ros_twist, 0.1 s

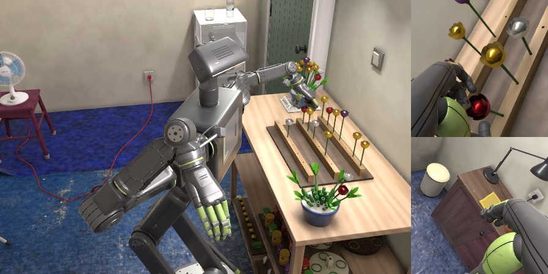R 198 -459 434, -1 -1 -100, 82 -57 0, 96, tips 15 -12 123, 21 106 124, 4 106 125, -13 107 122, -28 104 102. L 246 723 126, -1 -1 -100, -100 8 1, 29, tips 16 -16 107, 16 -77 108, 6 -43 74, -10 -40 66, -21 -39 59. Base. Camera 472 -1177 1149, -31 79 -53, 93 36 -2

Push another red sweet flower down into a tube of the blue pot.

right_twist: {linear: {x: 0.000, y: 0.000, z: 0.000}, angular: {x: 0.00, y: 0.00, z: 0.00}}
right_gripper: {position: 0.096}
right_thumb: {thumb_x: 0.000, thumb_y: 0.000, thumb_z: 0.000}
right_index: {index_x: 0.000, index_y: 0.000, index_z: 0.000}
right_middle: {middle_x: 0.000, middle_y: 0.000, middle_z: 0.000}
right_ring: {ring_x: 0.000, ring_y: 0.000, ring_z: 0.000}
right_little: {little_x: 0.000, little_y: 0.000, little_z: 0.000}
left_twist: {linear: {x: 0.009, y: -0.004, z: -0.004}, angular: {x: 0.00, y: 0.00, z: 0.00}}
left_gripper: {position: 0.029}
left_thumb: {thumb_x: 0.000, thumb_y: 0.000, thumb_z: 0.000}
left_index: {index_x: 0.000, index_y: 0.000, index_z: 0.000}
left_middle: {middle_x: 0.000, middle_y: 0.000, middle_z: 0.000}
left_ring: {ring_x: 0.000, ring_y: 0.000, ring_z: 0.000}
left_little: {little_x: 0.000, little_y: 0.000, little_z: 0.000}
cmd_vel: {linear: {x: 0.000, y: 0.000}, angular: {z: 0.00}}
